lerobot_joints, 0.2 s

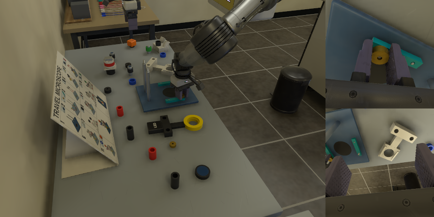R joints 80 29 -80 106 83 -97 76, 489 -84 296, 0 0 -100, 0 -100 0, 94. L joints 81 38 -132 122 53 -56 -155, 326 186 45, 0 0 -100, 96 29 0, 23. Torso joints 389. Base. Camera 645 1016 694, -21 -74 -64, -96 27 -1
{"right_j1.pos": 80.0, "right_j2.pos": 29.0, "right_j3.pos": -80.1, "right_j4.pos": 105.8, "right_j5.pos": 82.8, "right_j6.pos": -97.2, "right_j7.pos": 75.6, "right_grip.pos": 100, "left_j1.pos": 80.6, "left_j2.pos": 38.1, "left_j3.pos": -132.4, "left_j4.pos": 122.2, "left_j5.pos": 52.8, "left_j6.pos": -55.9, "left_j7.pos": -154.6, "left_grip.pos": 24, "t1.pos": 388.9, "forward.pos": 0.0, "left.pos": 0.0, "turn_left.pos": 0.0}

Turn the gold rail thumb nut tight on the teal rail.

{"right_j1.pos": 80.0, "right_j2.pos": 29.0, "right_j3.pos": -80.1, "right_j4.pos": 105.8, "right_j5.pos": 82.9, "right_j6.pos": -97.2, "right_j7.pos": 75.6, "right_grip.pos": 100, "left_j1.pos": 80.7, "left_j2.pos": 37.9, "left_j3.pos": -132.6, "left_j4.pos": 122.2, "left_j5.pos": 52.8, "left_j6.pos": -56.0, "left_j7.pos": -155.4, "left_grip.pos": 40, "t1.pos": 388.9, "forward.pos": 0.0, "left.pos": 0.0, "turn_left.pos": 0.0}
